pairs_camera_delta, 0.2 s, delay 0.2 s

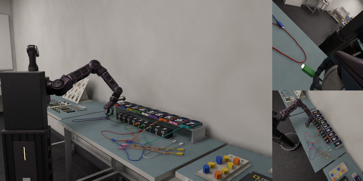R -199 193 1702, 0 98 17, -72 12 -68, 0, tips 15 31 90, 16 43 91, 6 38 53, -8 35 47, -18 35 42. Base. Camera 569, 1 -99 -17

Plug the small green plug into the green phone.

position x=+30 y=-11 z=+7 rotation rx=-0.2 ry=-26.6 rz=-5.3 thumb thumb_x=+2 thumb_y=+15 thumb_z=-9 index index_x=+3 index_y=-13 index_z=-9 middle middle_x=+0 middle_y=+0 middle_z=+0 ring ring_x=+0 ring_y=+0 ring_z=+0 little little_x=+0 little_y=+0 little_z=+0 | base forward=+0 left=+0 turn_left=+0.0
